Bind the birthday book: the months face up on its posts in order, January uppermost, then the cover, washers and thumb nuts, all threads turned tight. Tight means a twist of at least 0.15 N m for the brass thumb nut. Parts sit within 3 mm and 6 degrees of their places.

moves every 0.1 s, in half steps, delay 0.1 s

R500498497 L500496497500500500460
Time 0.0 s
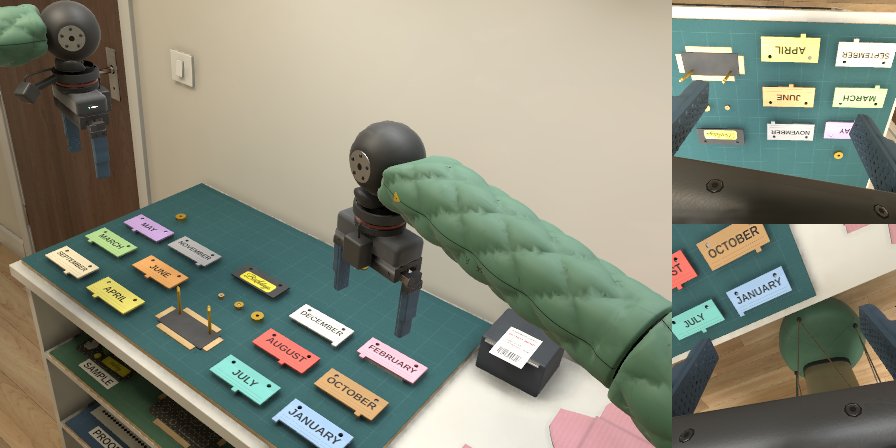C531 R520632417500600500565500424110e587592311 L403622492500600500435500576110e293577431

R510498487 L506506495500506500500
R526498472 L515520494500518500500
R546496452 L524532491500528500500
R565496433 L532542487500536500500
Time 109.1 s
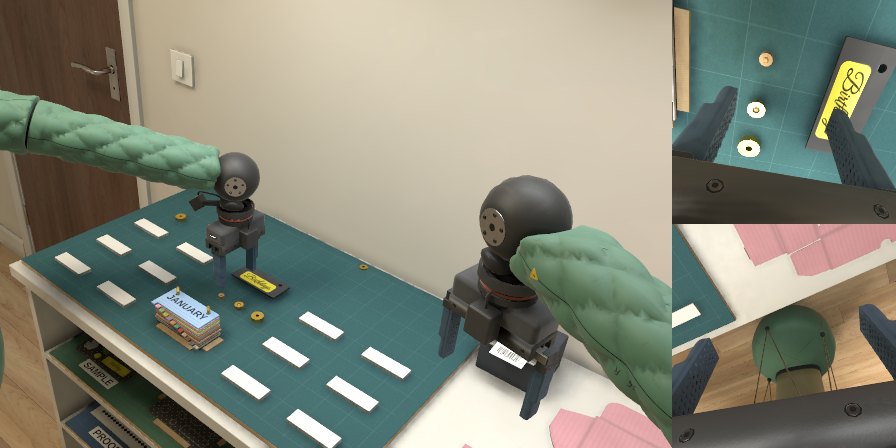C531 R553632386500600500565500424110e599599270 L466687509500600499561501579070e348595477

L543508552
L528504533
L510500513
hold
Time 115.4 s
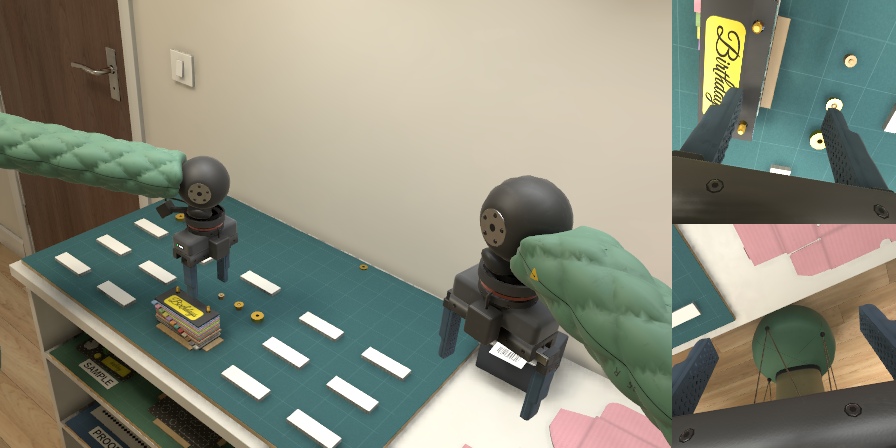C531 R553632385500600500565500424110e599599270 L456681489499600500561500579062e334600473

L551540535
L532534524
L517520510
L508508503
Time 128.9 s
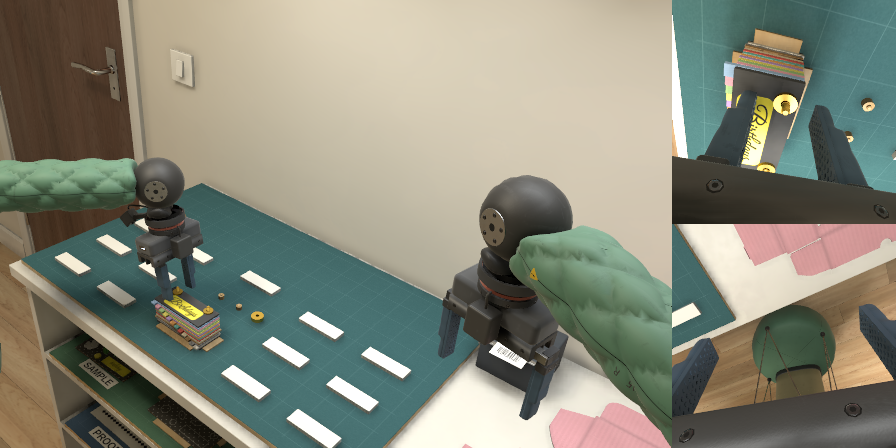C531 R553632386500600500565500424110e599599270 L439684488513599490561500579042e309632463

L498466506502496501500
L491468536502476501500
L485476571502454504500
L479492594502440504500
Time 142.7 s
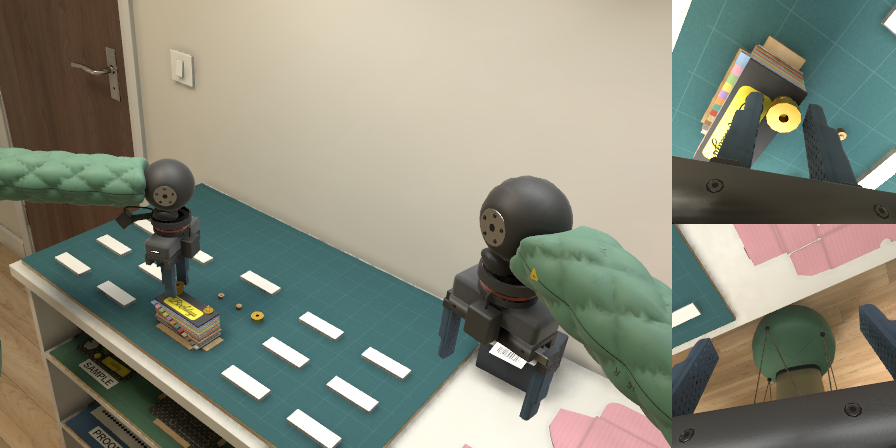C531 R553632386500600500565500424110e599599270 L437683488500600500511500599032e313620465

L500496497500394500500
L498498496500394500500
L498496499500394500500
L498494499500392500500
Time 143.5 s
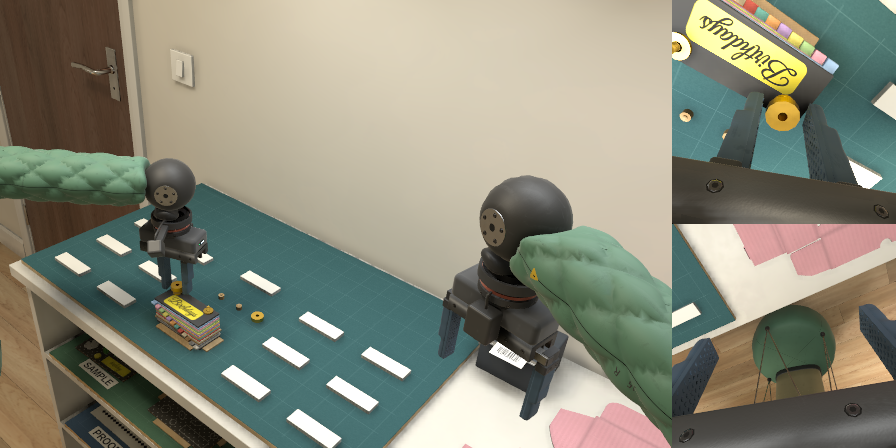C531 R553632386500600500565500424110e599599270 L437683488500600500401500511032e313619465

L500496497500394500500e509480504
L498494499500394500500
L497496498500394500500
L498496496500394500500e509486504
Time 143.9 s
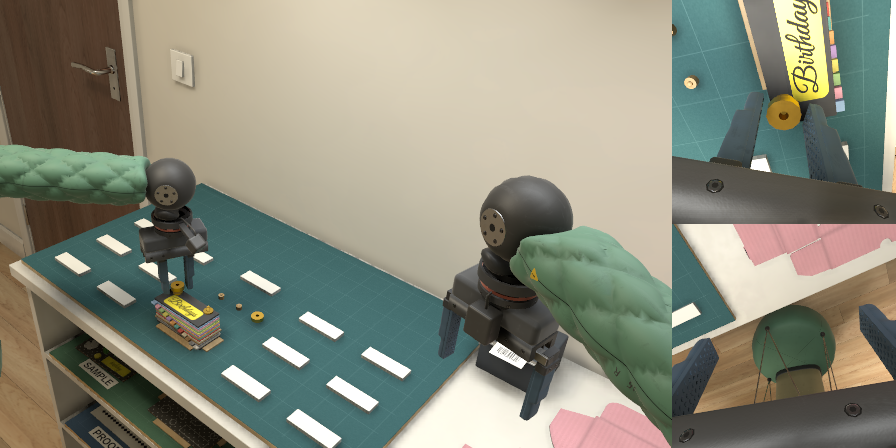C531 R553632386500600500565500424110e599599270 L437683489500600500422500438032e313618465

L500496497500400500500
L500496497500438500500
L500496497500474500500
hold
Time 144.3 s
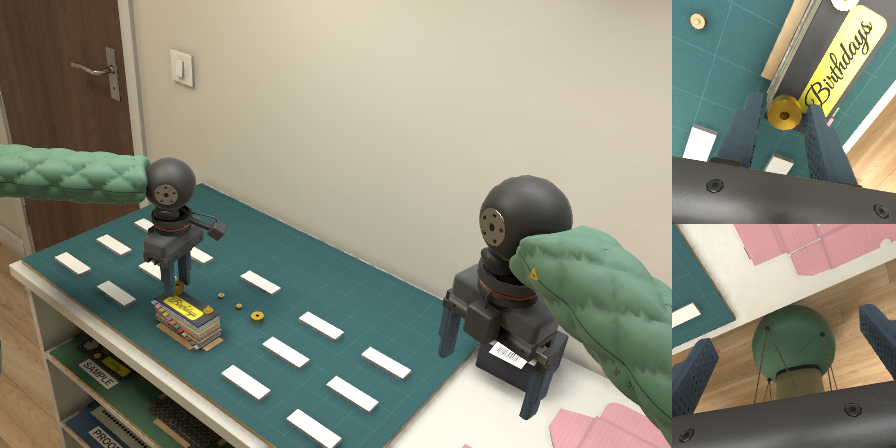C531 R553632386500600500565500424110e599599270 L438683488500600499459499409032e313618465

L497496498
L497496498500502500487
hold
hold
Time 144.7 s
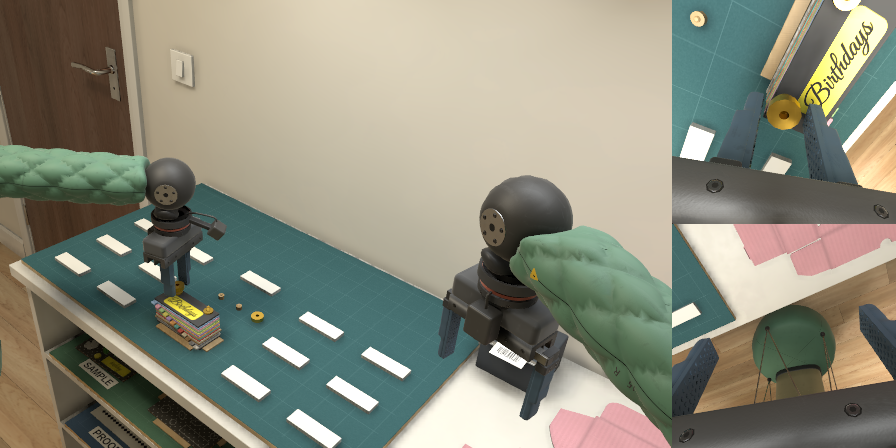C531 R553632386500600500565500424110e599599270 L437683488500600499459499409032e313619465

hold
L500496497502506501500
L500496497502542501500
L500496497500582500496
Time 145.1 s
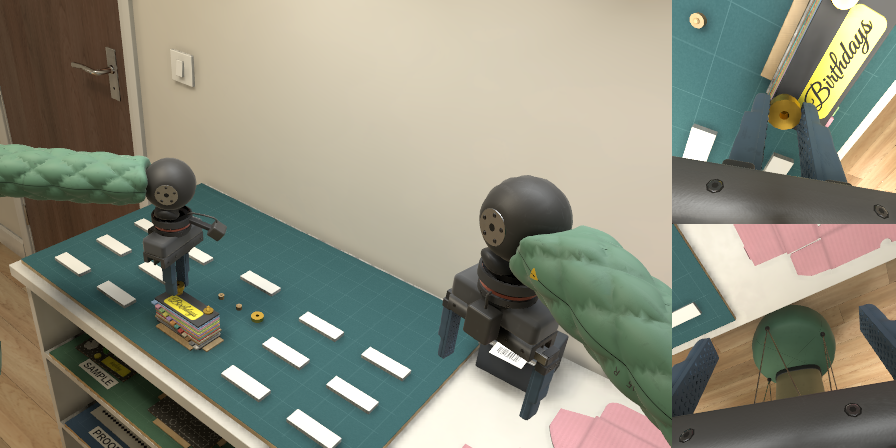C531 R553632386500600500565500424110e599599270 L438683489499600500441500419022e314618465

L498496496500604500500
L498496496500608500500e506496505
L498496496500608500500
L498496496498608499500
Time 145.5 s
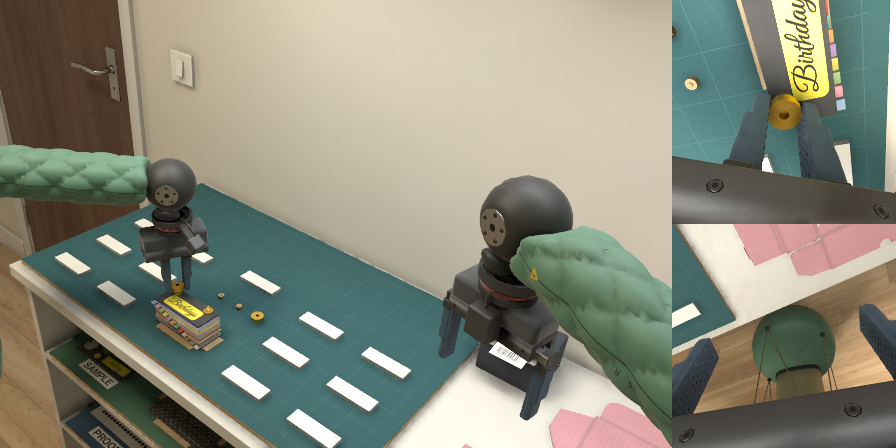C531 R553632386500600500565500424110e599599270 L438683489500600500401500484022e313620465

L498496496500606500500
L498496496500608500500
L497496498500608500500
L497496498499608502500
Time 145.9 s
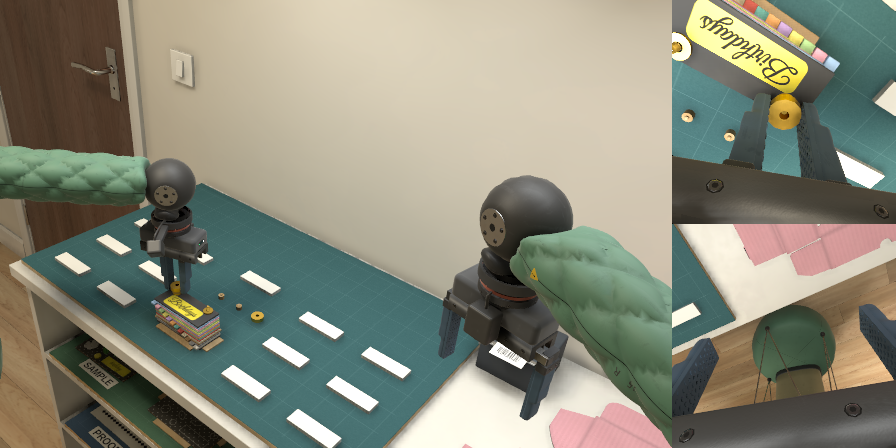C531 R553632385500600500565500424110e599599270 L438683488500600500414500550022e313620465

L497496498499608502500
L497498498500608500500e514482505
L497496498500606500500
L497496498502608501500e511486506
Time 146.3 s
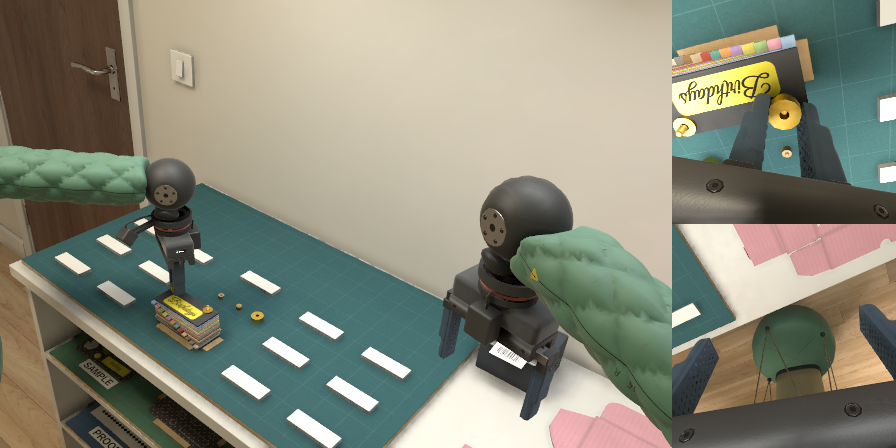C531 R553632385500600500565500424110e599599270 L438683488500600500475500597022e313620465

L497498498502608501500
L497498498502608501500
L498498499500606500500
L498496499500606500500
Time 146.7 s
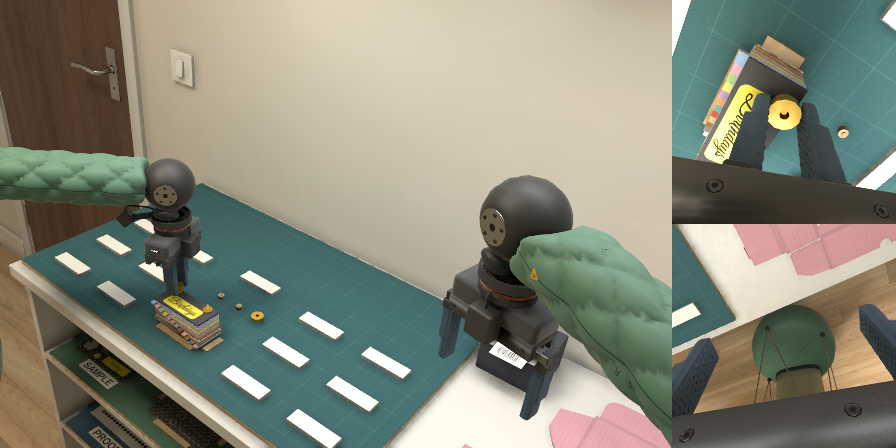C531 R553632385500600500565500424110e599599270 L438683488500600500551500586022e313620465

L497496498502608501500e511486506
L497496498502608501500
L497496498500606500500
L500496497500606500500
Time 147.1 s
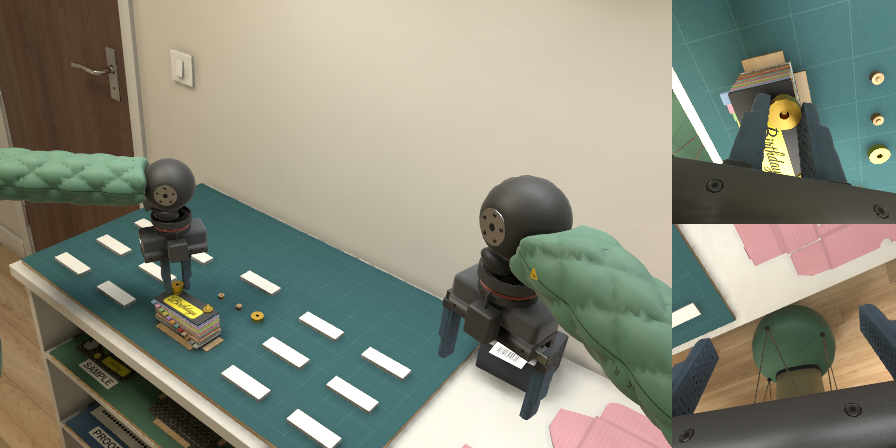C531 R553632386500600500565500424110e599599270 L438683488501600500597499525022e313621465

L500496497502608501500
L497496498502606501500e511486506
L497496498500606500500
L497496498500606500500
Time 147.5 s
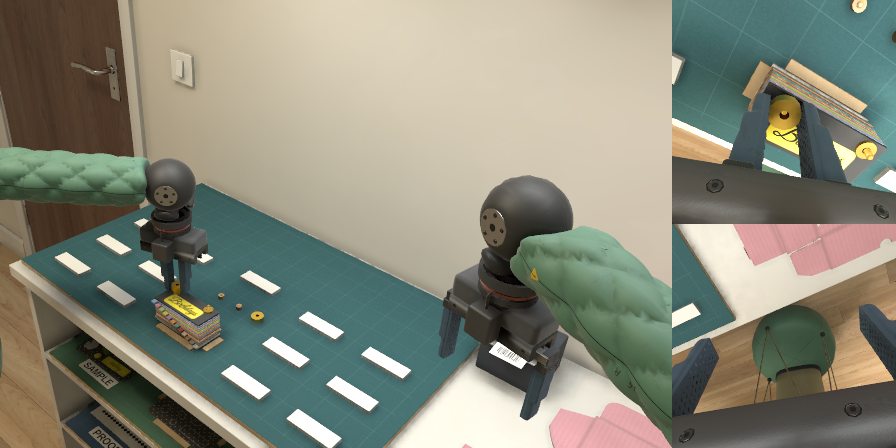C531 R553632385500600500565500424110e599599270 L438683488500600500586500448022e313621465

L498496499500606500500
L498496499500600500500
L500496497500564500500
hold
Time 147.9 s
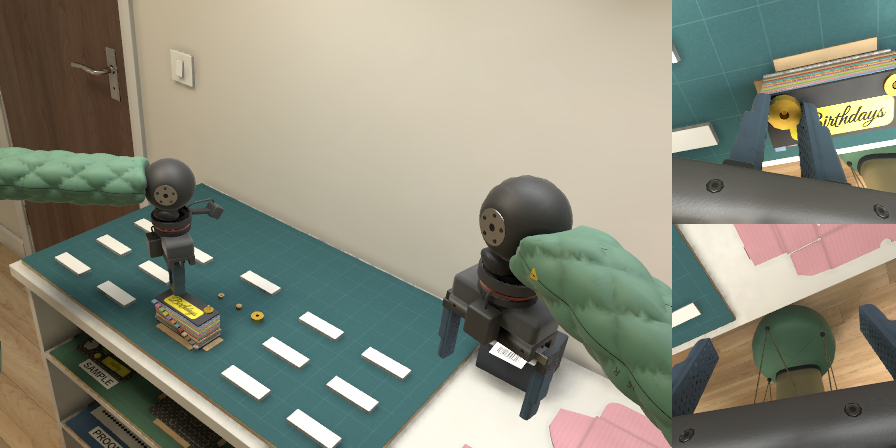C531 R553632386500600500565500424110e599599270 L438683488500600500536500407022e313620465

L497496498500504500500
hold
hold
L500496497502500501510
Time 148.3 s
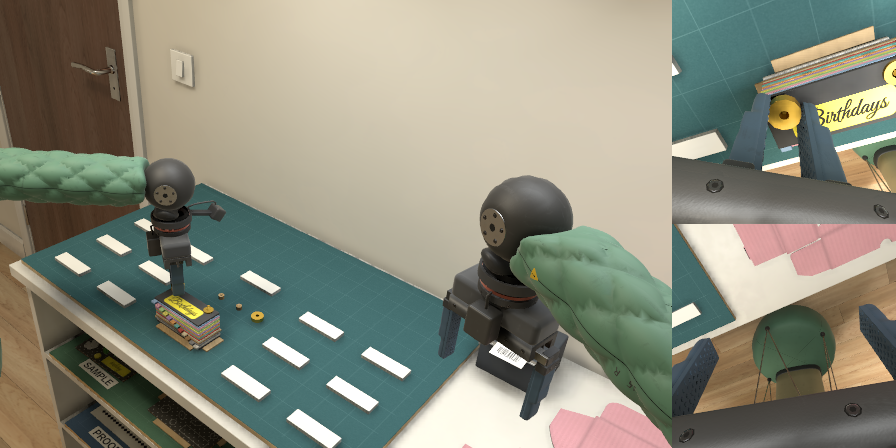C531 R553632385500600500565500424110e599599270 L438683488501600500535499406022e313621465

hold
hold
hold
L498496496500492500500
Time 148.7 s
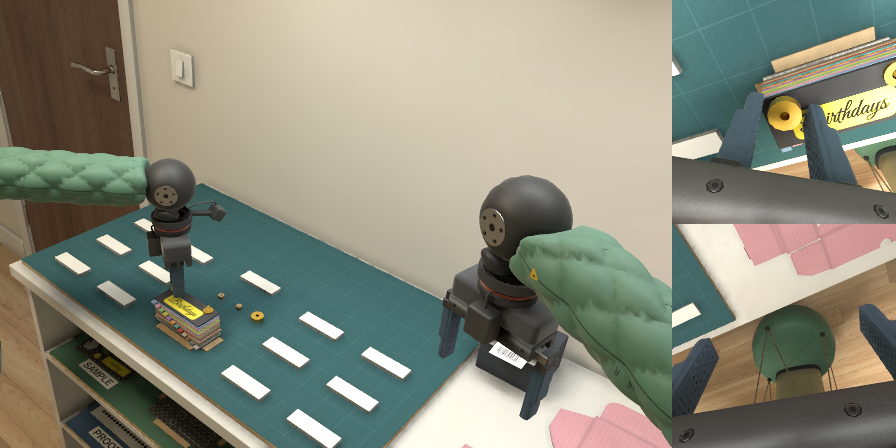C531 R553632386500600500565500424110e599599270 L438683489500600500535500406032e313620465

L498496496500456500500e511492506
L497496498500416500500
L498496499500398500500
L500496497500392500500
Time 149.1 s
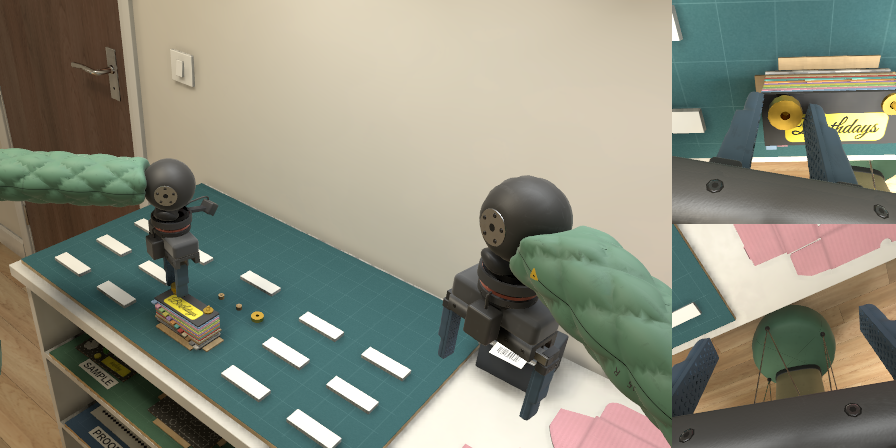C531 R553632386500600500565500424110e599599270 L437683489500600500575500434032e313621465

L500496497500392500500
L500496497500392500500
L500496497500392500500
L498496496500394500500e509486504
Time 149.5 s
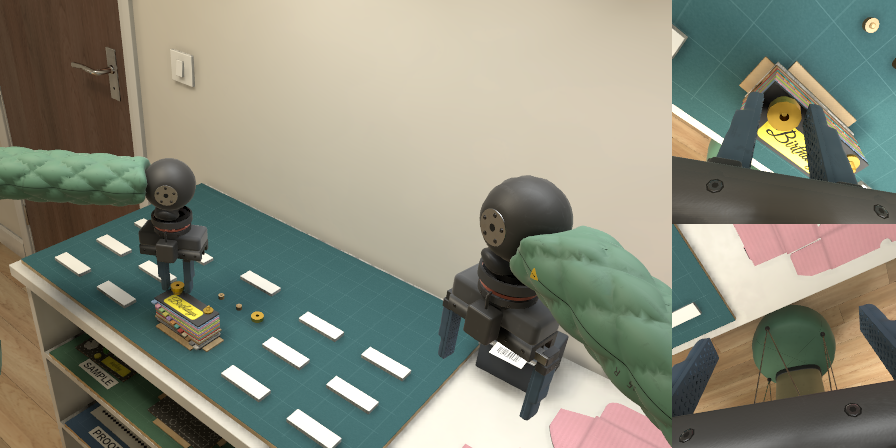C531 R553632385500600500565500424110e599599270 L438683489500600500600500506032e313620465

L497496498500390500500
L497498498500390500500
L500496497500392500500
L500496497500394500500e515480506
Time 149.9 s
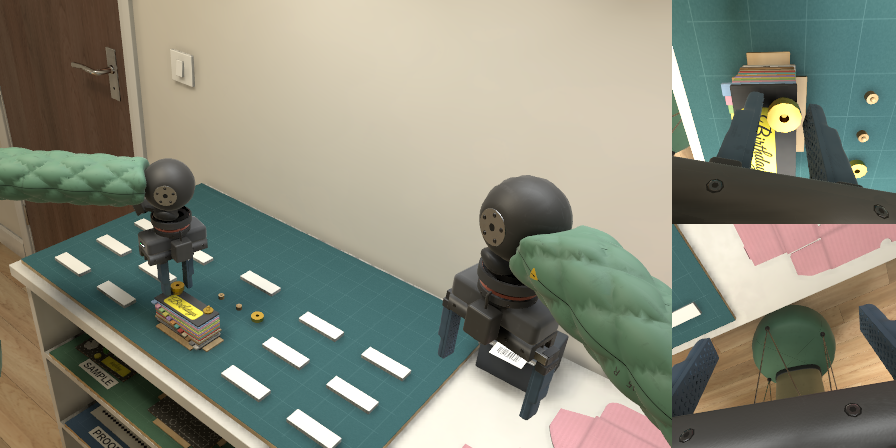C531 R553632386500600500565500424110e599599270 L437683489500600500565500576032e313620465

L500496497500392500500
L498496496500394500500
L498496496500396500500
L498496496500392500500e514480505
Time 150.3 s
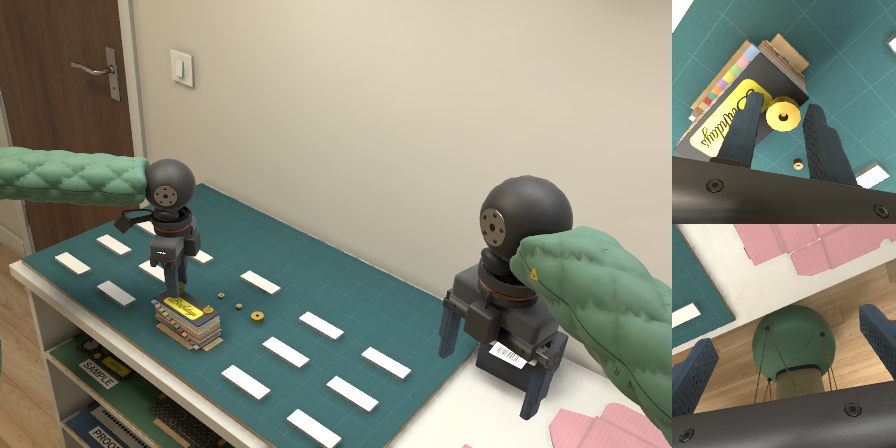C531 R553632386500600500565500424110e599599270 L437683488500600500483500599032e313620465

L498496499500392500500
L498496499500394500500
L500496497500392500500e511482506
L498496496500392500500
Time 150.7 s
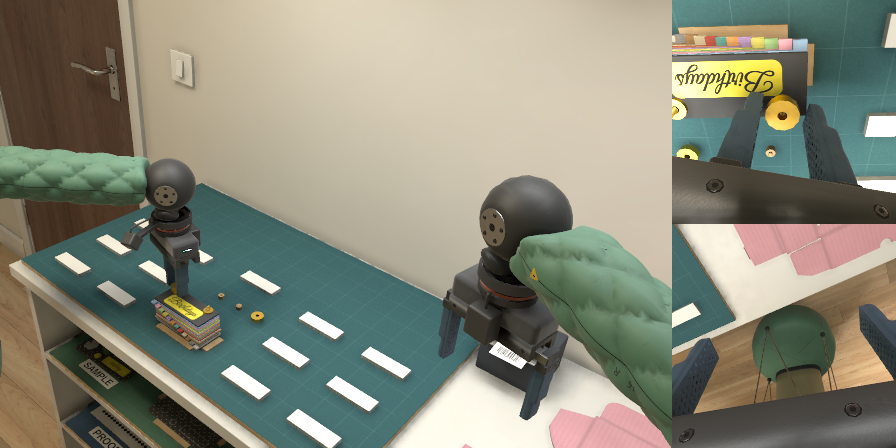C531 R553632386500600500565500424110e599599270 L438683489500600500424500565032e313619465

L498496496500394500500
L500496497500392500500
L500496497500392500500
L497496498500390500500e508484503
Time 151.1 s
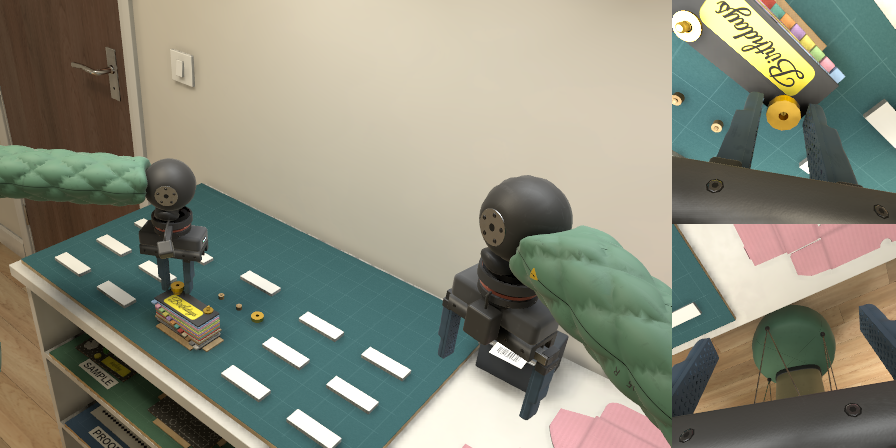C531 R553632385500600500565500424110e599599270 L438683488500600500401500483032e314618465

L497496498500392500500
L498496496500392500500
L500496497500392500500e509480504
L500496497500400500500
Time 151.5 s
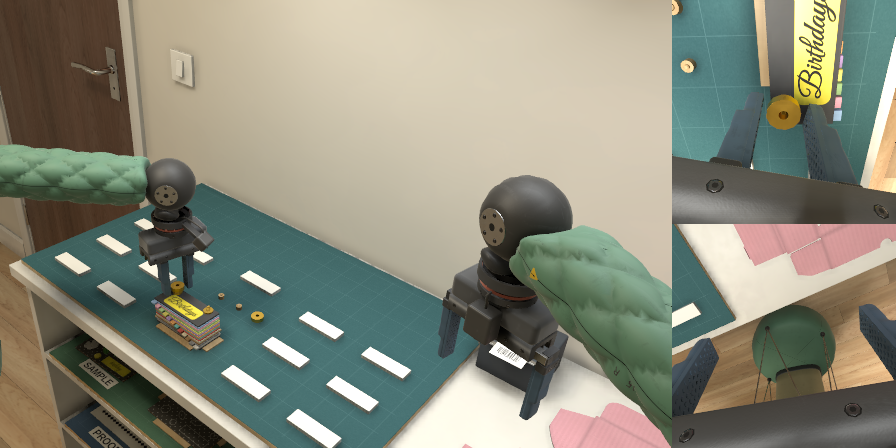C531 R553632386500600500565500424110e599599270 L438683488500600500435500424032e313618465

L498496499500438500500
L498496499500476500500
hold
L498496496
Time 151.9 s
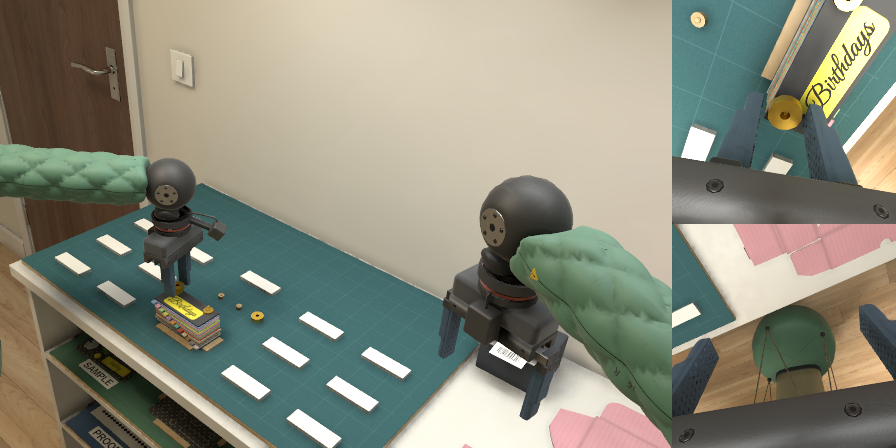C531 R553632386500600500565500424110e599599270 L438683489500600499459499409032e313618465

L498496496500502500487
hold
hold
hold
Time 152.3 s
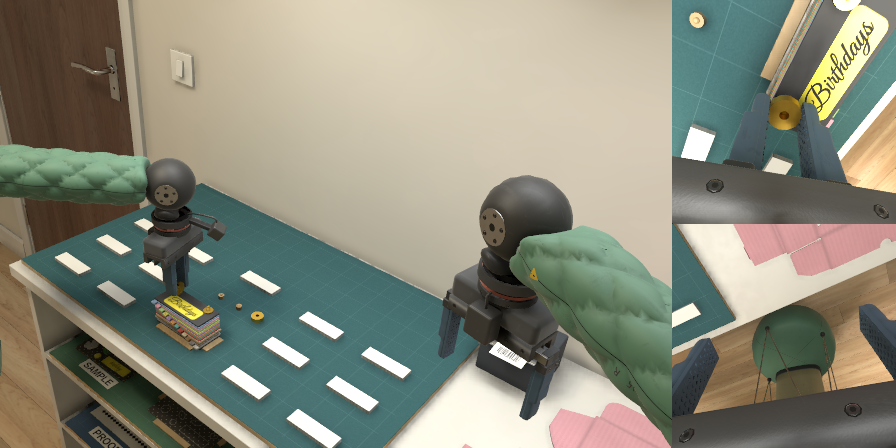C531 R553632386500600500565500424110e599599270 L437683488500600499458499409022e313618465

L500496497502506501500
L500496497502544501496
L498496496500584500500e511492506
L498496496500604500500
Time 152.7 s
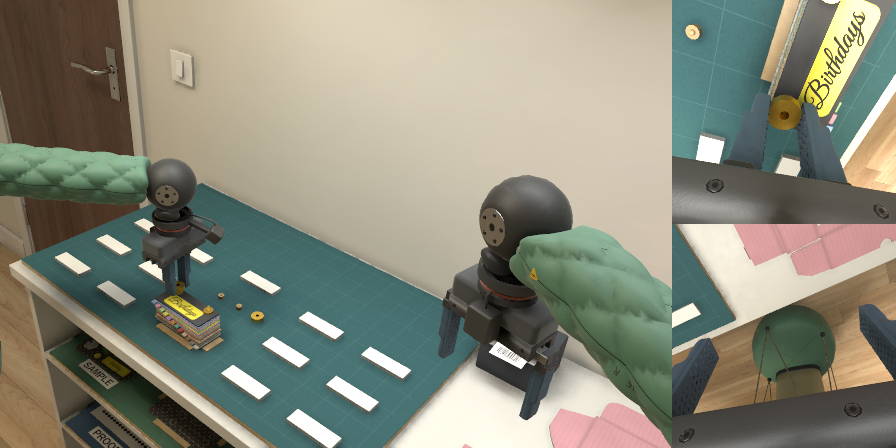C531 R553632386500600500565500424110e599599270 L438683489500600500426500433022e314618465

L497496498500606500500
L498496496500606500500
L498496496500606500500
L498496496500608500500
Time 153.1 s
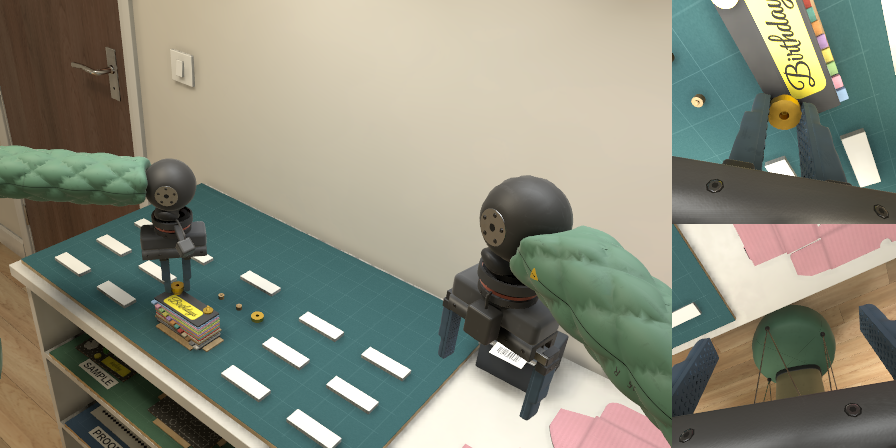C531 R553632385500600500565500424110e599599270 L438683489500600500400500496022e313619465

L498496496500606500500
L497496498499608502500e511486506
L497496498499608502500
L497496498500606500500
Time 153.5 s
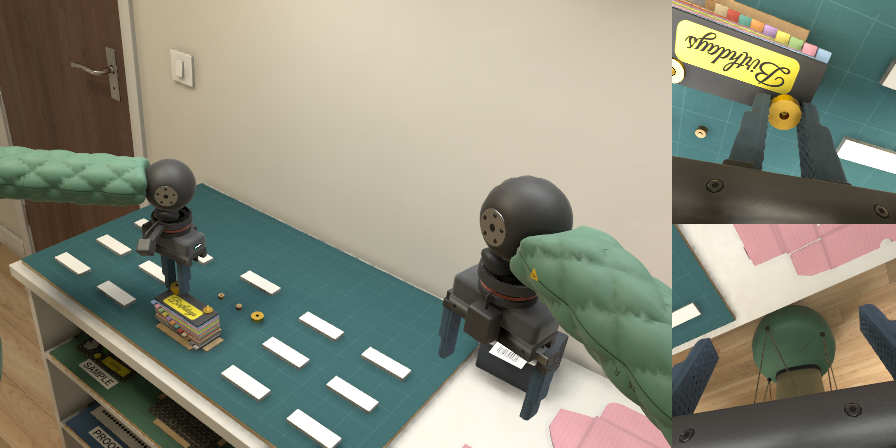C531 R553632385500600500565500424110e599599270 L438683488500600500433500574022e313620465

L497496498500608500500
L497496498500606500500
L500498497502606501500
L500498497502608501500e512482507
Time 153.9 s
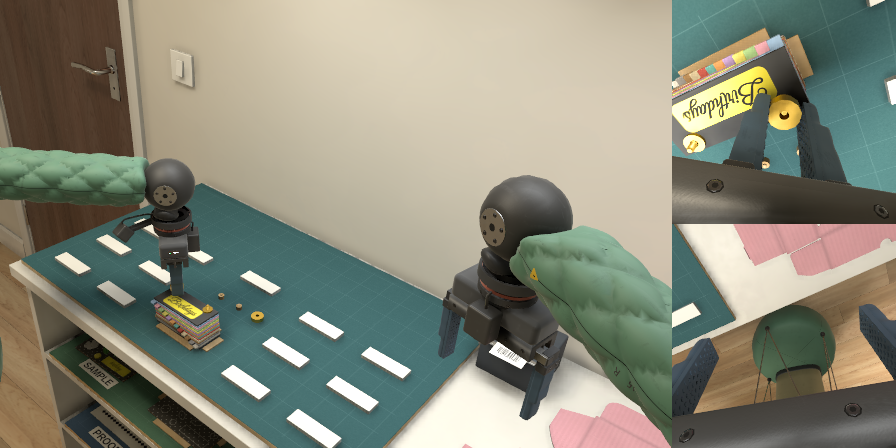C531 R553632386500600500565500424110e599599270 L438683488500600500495500600022e313620465

L497496498502606501500
L497496498500606500500
L497496498500608500500
L497496498500610500500
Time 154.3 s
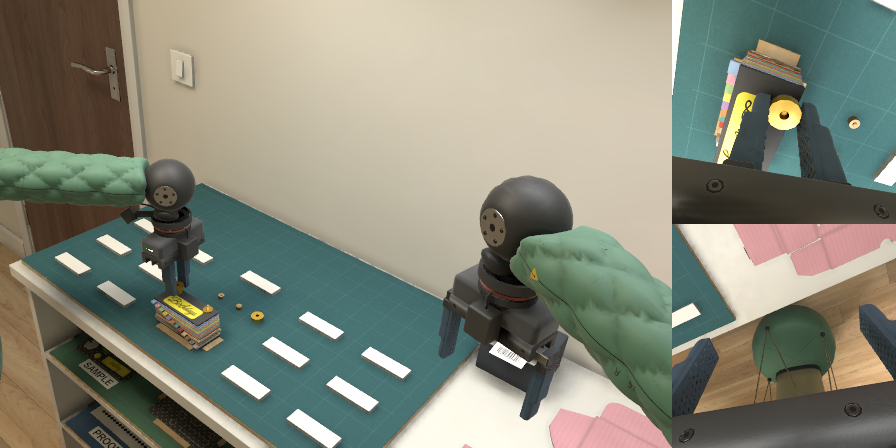C531 R553632386500600500565500424110e599599270 L438683488501600500566500575022e313621465

L497496498502610501500
L498496499502608501500e511480506
L498496499502606501500
L498496499500608500500
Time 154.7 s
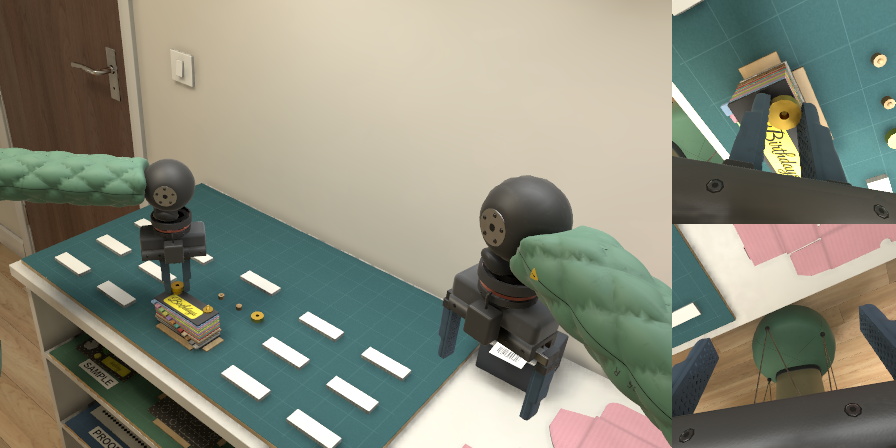C531 R553632385500600500565500424110e599599270 L438683488500600500600500505022e313621465

L497496498500606500500e509484504
L497496498500606500500
L498496499502606501500e512484507
L498496499502608501500
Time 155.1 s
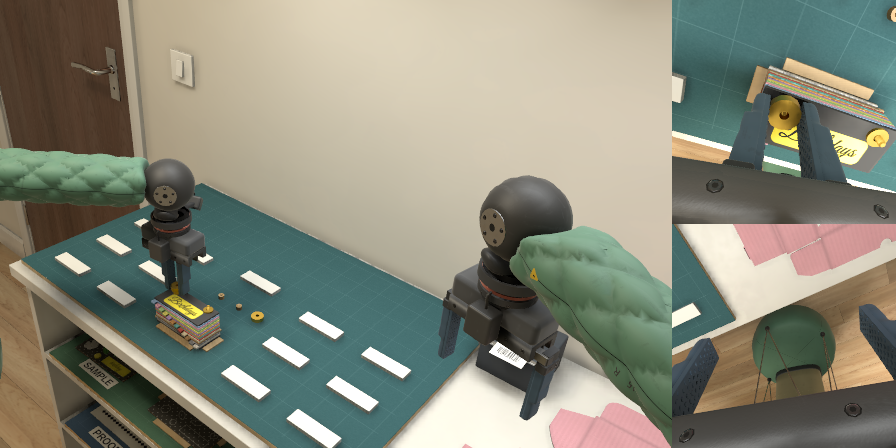C531 R553632386500600500565500424110e599599270 L438683488500600500574499433022e313621465

L498496499500600500500
L498496499500564500500
L497496498500522500500
hold
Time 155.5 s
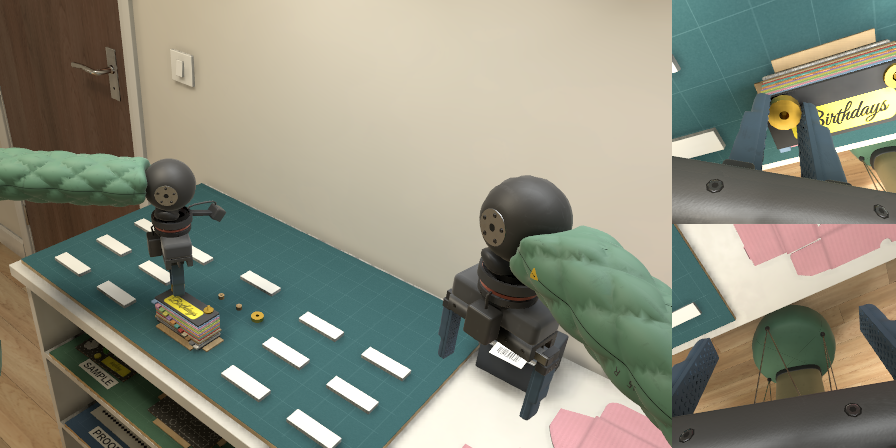C531 R553632386500600500565500424110e599599270 L438683488500600499535499406022e313621465

hold
L500496497502500501510
hold
hold
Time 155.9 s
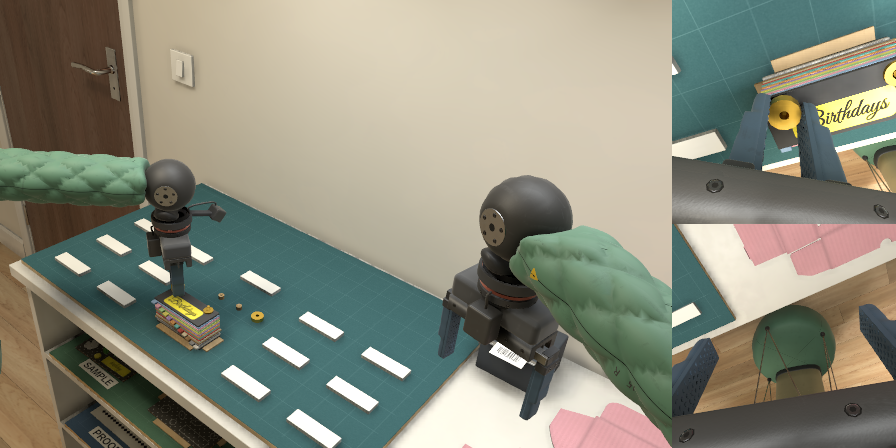C531 R553632386500600500565500424110e599599270 L438683488500600500535500406022e313621465

hold
hold
hold
hold
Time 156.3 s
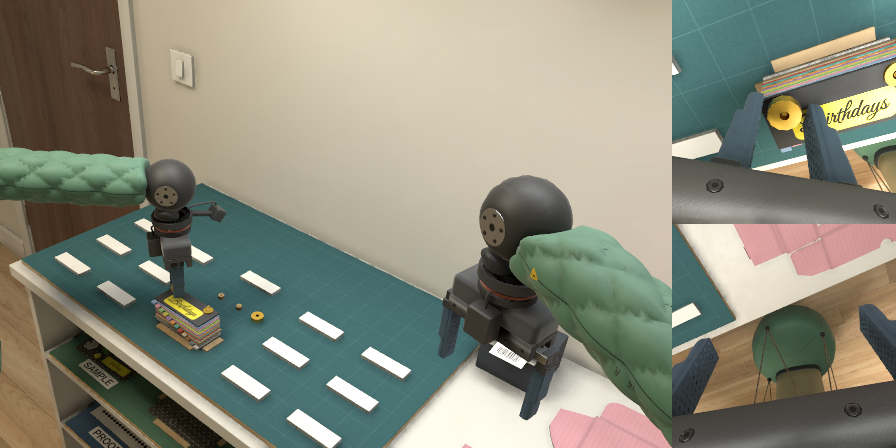C531 R553632386500600500565500424110e599599270 L438683488500600500535500406032e313621465

hold
L497496498500492500500
L497496498500456500500
L500496497500418500500
L500496497500398500500
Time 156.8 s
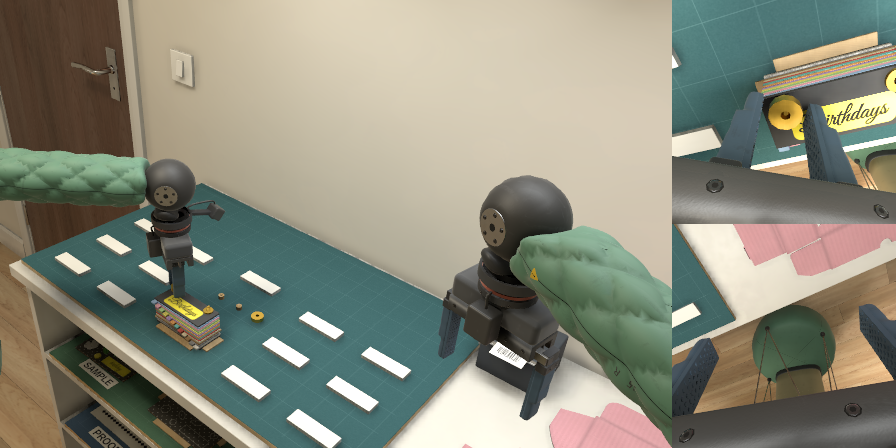C531 R553632386500600500565500424110e599599270 L437683489500600500562500421032e313620465

L500496497500392500500e511490506
L498496496500392500500
L498498496500394500500
L498496499500392500500
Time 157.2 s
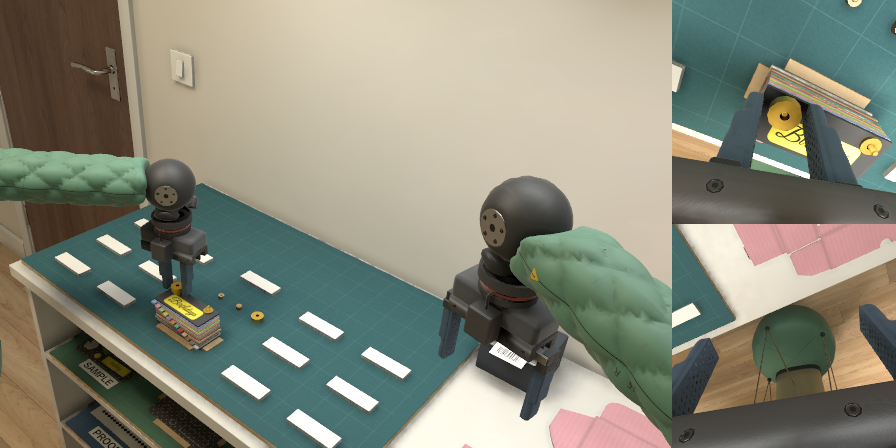C531 R553632386500600500565500424110e599599270 L437683488500600500597500477032e313621465

L500496497500392500500
L500496497500392500500
L498496496502394501500
L497496498500394500500
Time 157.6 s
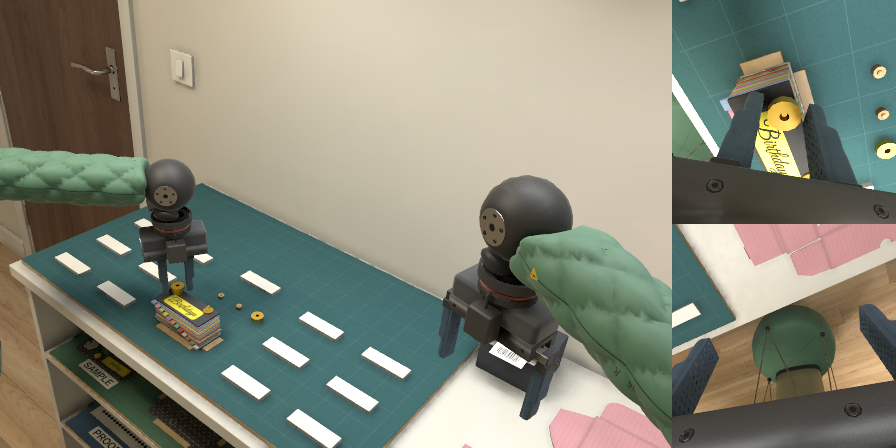C531 R553632385500600500565500424110e599599270 L437684488500600500579500562032e313620465

L500496497500394500500e511484506
L500496497500394500500
L500496497500394500500
L498496496500390500500
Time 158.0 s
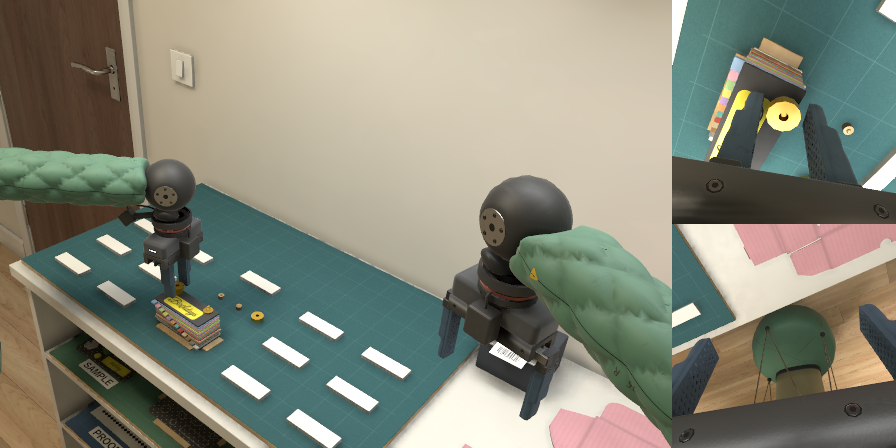C531 R553632386500600500565500424110e599599270 L438683489500600500512500599032e313620465

L498496496500392500500
L498496499500394500500e511484506
L498496499500394500500
L498498496500394500500
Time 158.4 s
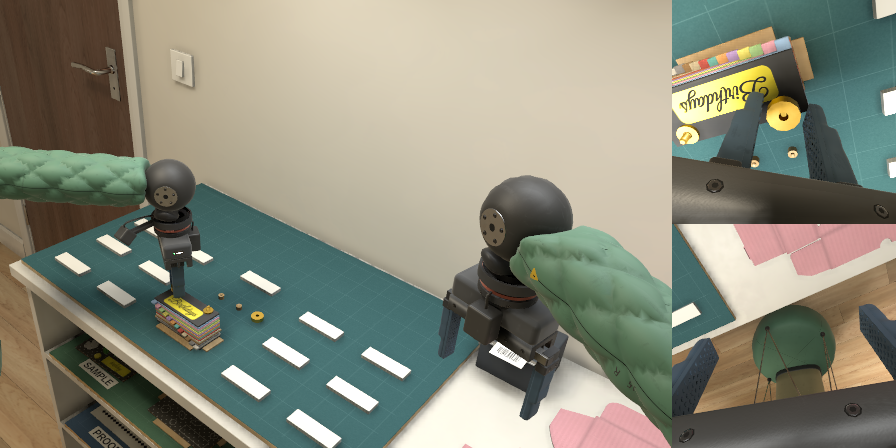C531 R553632385500600500565500424110e599599270 L437683489500600500446500584032e313620465

L498496496500394500500
L500496497500394500500
L500496497500394500500
L500496497500394500500e509482504
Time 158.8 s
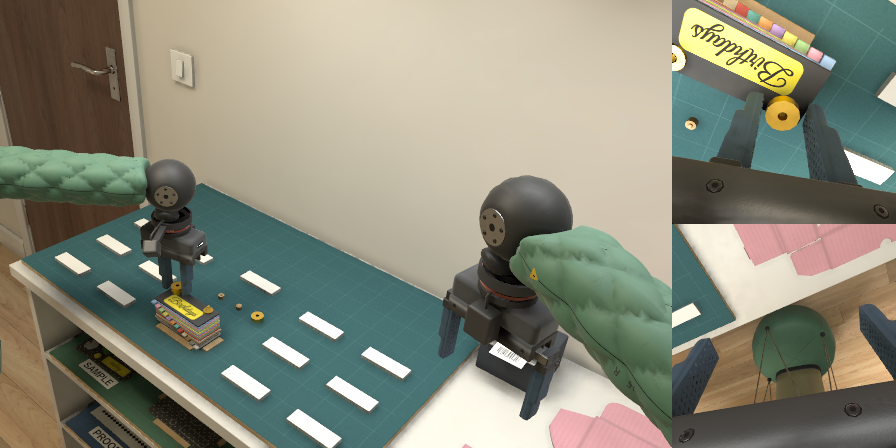C531 R553632385500600500565500424110e599599270 L438684488500600500402500522032e314618465

L497496498500392500500
L497496498500394500500
L498494499500394500500
L500496497500392500500e511484506
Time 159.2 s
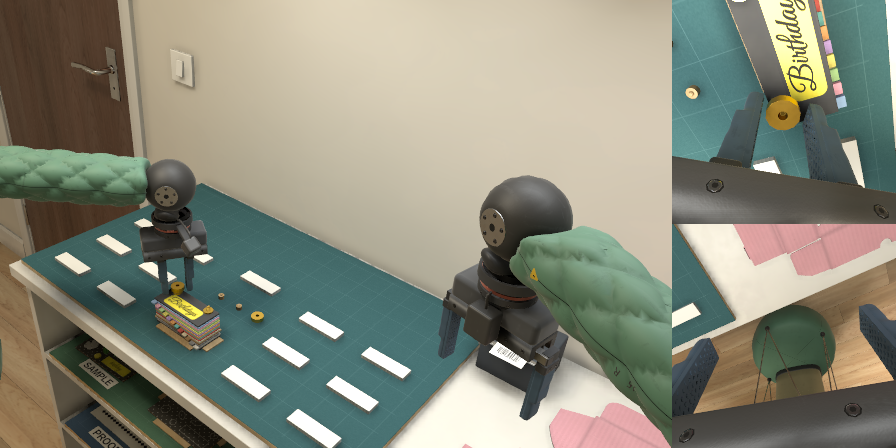C531 R553632386500600500565500424110e599599270 L437683489500600500415500447032e314618465

L498496496500400500500
L498498496500436500500
hold
hold
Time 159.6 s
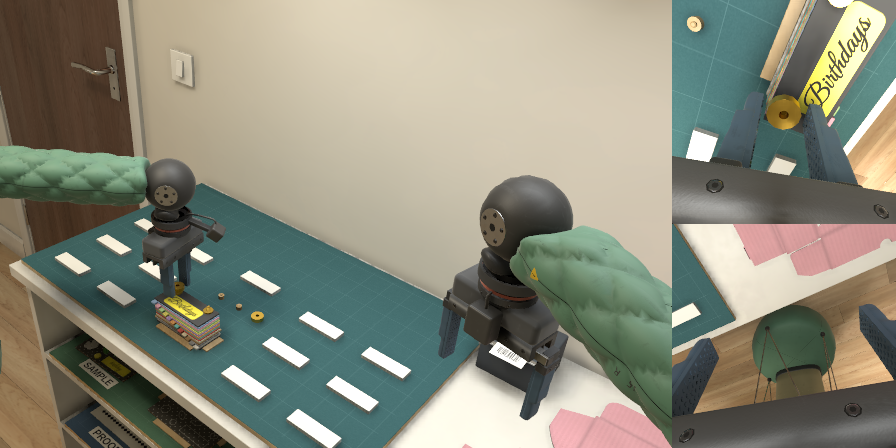C531 R553632386500600500565500424110e599599270 L437684488500600499458499409032e313619465

hold
L500496497500500500487
hold
hold
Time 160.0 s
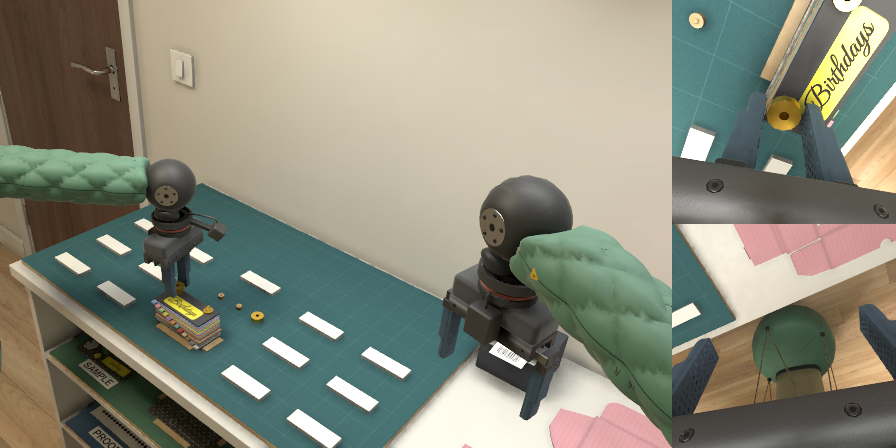C531 R553632386500600500565500424110e599599270 L438684488500600499459499409022e314619465

L497496498
L497496498502524501500
L497496498502564501496
L497496498500594500500
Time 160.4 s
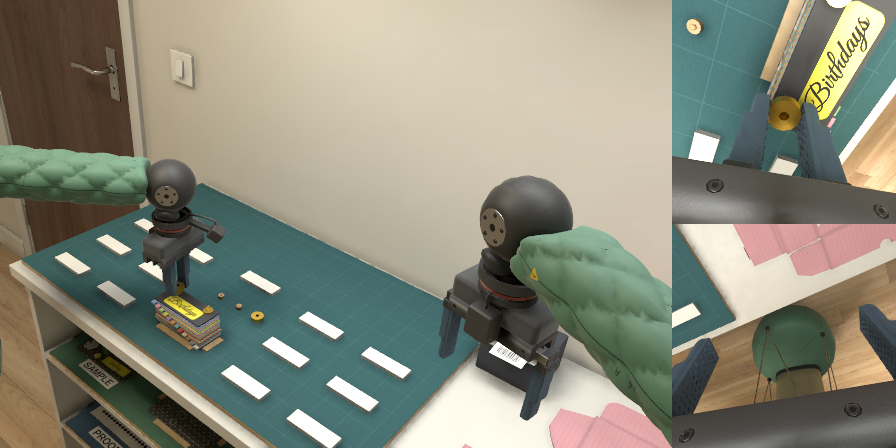C531 R553632385500600500565500424110e599599270 L438684488500600500440500420022e314618465

L497496498500606500500
L497496498500608500500e509486504
L498496496500606500500
L498496496500606500500
